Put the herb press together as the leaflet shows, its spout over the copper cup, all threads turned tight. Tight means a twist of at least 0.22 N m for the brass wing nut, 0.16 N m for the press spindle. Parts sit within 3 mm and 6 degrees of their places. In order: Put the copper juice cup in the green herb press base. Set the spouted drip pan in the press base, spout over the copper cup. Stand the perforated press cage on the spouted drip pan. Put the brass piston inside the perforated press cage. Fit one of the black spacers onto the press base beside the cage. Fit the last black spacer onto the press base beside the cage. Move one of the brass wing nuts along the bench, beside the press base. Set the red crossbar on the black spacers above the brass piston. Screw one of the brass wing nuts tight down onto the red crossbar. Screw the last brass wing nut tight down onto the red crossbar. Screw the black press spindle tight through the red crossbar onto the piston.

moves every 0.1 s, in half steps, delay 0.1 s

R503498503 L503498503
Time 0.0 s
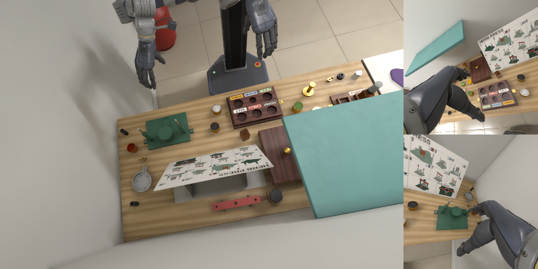C570 R427673373502600497470498405096t515488623i521606624m504606625r487607622l472604602e390662450 L518650379493600498459499591096t515512623i521394624m504394625r487393622l472396602e500659450

hold
Ri501500500r500489501l500498501
Ri502500500m501500500r500458494l502476507
Rm502500500r502437467l506446496
Rm502500500r503451448l507440468
Ri501500500l505464455
Rl501490466
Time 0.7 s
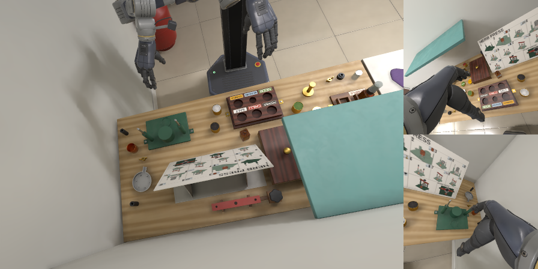C570 R427673373502600497470498405096t515488623i523606624m506606625r490540579l478540585e390662450 L518650379493600498459499591096t515512623i521394624m504394625r487393622l472396602e500659450

Rl500501485
Rt500501500i500499500m500499500r500501495l500501494
R493520507497506497500t500509501i500488501m500491500
R480552514492514491500t500511501i500485501m500488500
R469576520491520486500t500514501i500487500m500488500
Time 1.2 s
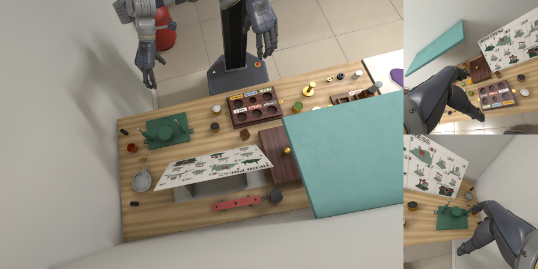C570 R426676374503600496466497406090t515494624i524597625m506601625r490540567l479539560e389668454 L519650379493600498459499591096t515512623i521394624m504394625r487393622l472396602e500659450

R464586522489522485500t500510500i500496500m500489500e495584563
R464588522488522484500t500505500i500497500m500495500e503586572
R466590523489524482500t500502500i500499500m501500500e514588571 L503500503
R467590522491524484500t500506500i500496500m500499500r500500499l500500499e524590569
R467590522489524485500t500501500i500499500m500499500r499500500l501500500e535590569
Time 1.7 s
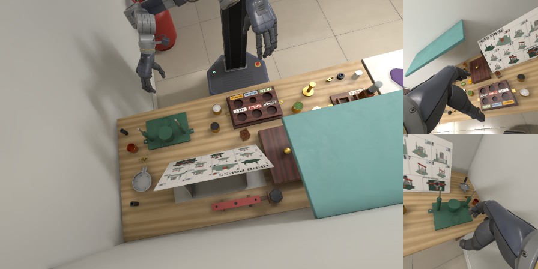C570 R416701378517597483446495416069t515505624i524588625m507590625r490540566l479539560e391693473 L518650379493600498459499591096t515512623i521394624m504394625r487393622l472396602e500659450

R466590523489524485500t500505500i500498500m500496500r500500499l500500499e545586570
R466590523489524485500t500498500i500501500m500499500r500500501l500500501e555582568
R470578522491520486500e555570555
R477562517492516491500
R481550512494514492500e565566518
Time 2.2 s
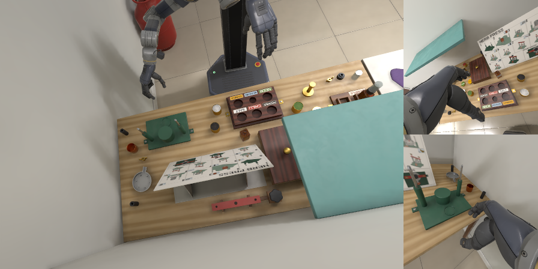C570 R407725383526592470429497430066t515507624i524587625m506588625r490540567l478539560e405713490 L518650379493600498459499591096t515512623i521394624m504394625r487393622l472396602e500659450

R482548511494514492500r500500499e604594491
R481552512495514490500e629598476
R482552514495512490500e619572475
R487540512495510493500e583542483
R492524509497508497500e548522489
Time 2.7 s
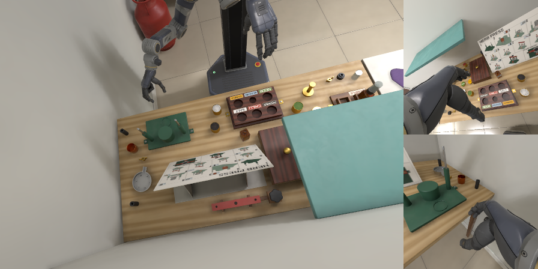C570 R402739386530587461421500439066t515506624i524587625m506588625r490540566l478539560e434734486 L518650379493600498459499591096t515512623i521394624m504394625r487393622l472396602e500659450

R497510506499504499500e519508493
R500502503
hold
hold
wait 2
R503496503
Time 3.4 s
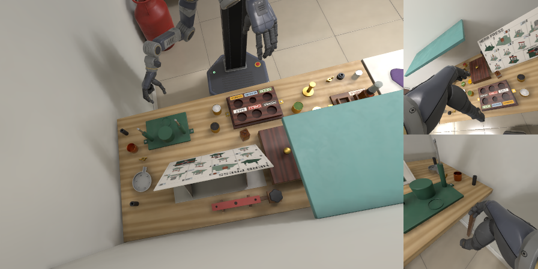C570 R401741386529587460419500441066t515506624i524587625m506588625r490540566l478539560e437735485 L518650379493600498459499591096t515512623i521394624m504394625r487393622l472396602e500659450

R503494503
R503496503
hold
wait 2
R501492501e499494499 L503492503e500494500
R501478501e499480499 L503480503e500480500
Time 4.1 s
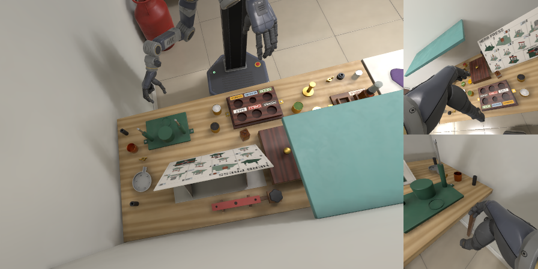C570 R401741387529587460419500441066t515506624i524587625m506588625r490540566l478539560e437735485 L518650379493600498459499591096t515512623i521394624m504394625r487393622l472396602e500658450

R502464504e497464500 L502464504e500466500
R502452504e494458500 L502452504e501456499
R501446501e489456498 L503448503e503452497
R501454501e493458499 L503456503e501458499
R501460501e499460499 L501460501e501462499
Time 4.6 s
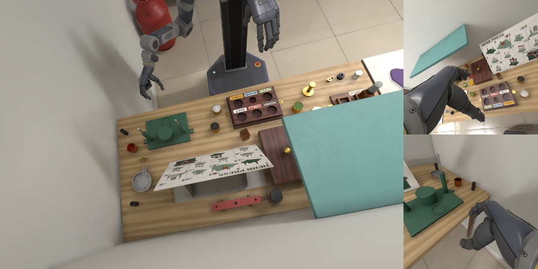C570 R401730387529587459419500441066t515506624i524587625m506588625r490540566l478539560e435726485 L518640379493600498459499591096t515512623i521394624m504394625r487393622l472396602e500649450

R501462501e500460500 L501460501e500462500
R503460503e500460500 L503460503e500460500
R502462504e501460499 L502462504e500464500
R500472503e508464500 L502472504e497472503
R501486501e507478501 L503488503
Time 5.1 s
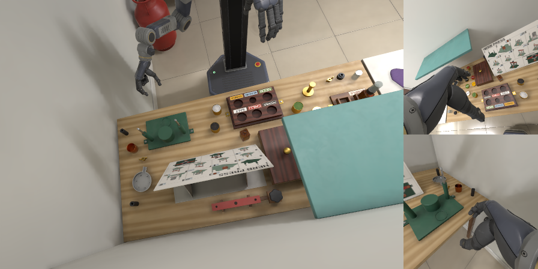C570 R401720387529587460419500441066t515506624i524587625m506588625r490540566l478539560e435715485 L518629379493600498459499591096t515512623i521394624m504394625r487393622l472396602e500638450

Re501494499
hold
hold
hold
hold
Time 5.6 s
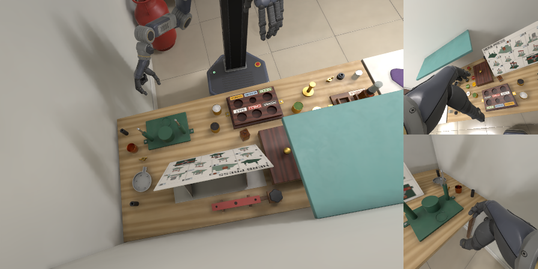C570 R401718386530587460419500441066t515506624i524587625m506588625r490540566l478539560e437713485 L518628379493600498459499591096t515512623i521394624m504394625r487393622l472396602e500636450

Le509514484
Le518526468
Le523530462
Le525522460
hold
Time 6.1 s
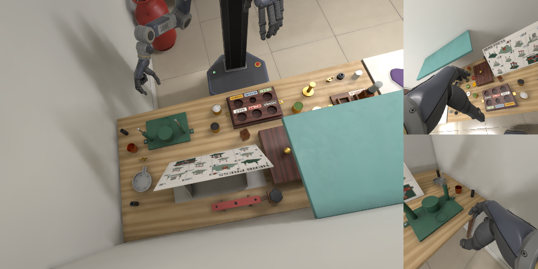C570 R401718386529587460419500441066t515506624i524587625m506588625r490540566l478539560e436713485 L518628379493600498459499591096t515512623i521394624m504394625r487393622l472396602e504642443

hold
hold
hold
hold
hold
B504499498
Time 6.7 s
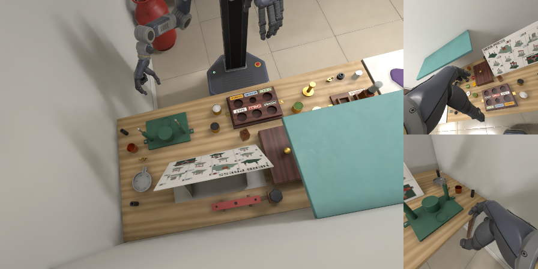C570 R401718387529587460419500441066t515506624i524587625m506588625r490540566l478539560e436713485 L518628379493600498459499591096t515512623i521394624m504394625r487393622l472396602e505642442

B513497494
B525495489
B535492485
R501504493 B543490481
B548489478
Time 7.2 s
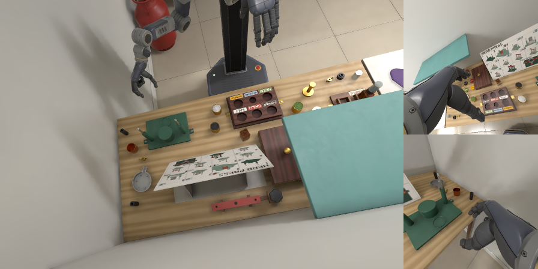C570 R395718379528586458417500444066t515506624i524587625m506588625r490540566l478539560e434713474 L512627367493600498463499593096t515512623i521394624m504394625r487393622l472396602e500642427

B552488476
B553488476
B552488476
B549489477
B544490480
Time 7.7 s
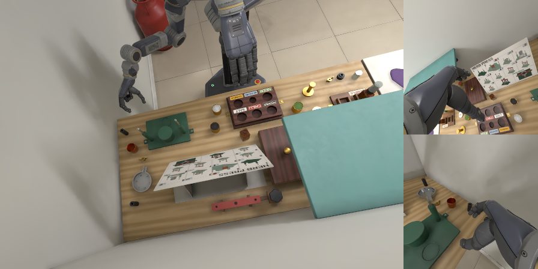C570 R380718360524587456412500452066t515506624i524587625m506588625r490540566l478539560e427713452 L495628337493600499471499596096t515512623i521394624m504394625r487393622l472396602e489642399

B537492484
B528494488
B517496492
hold
hold
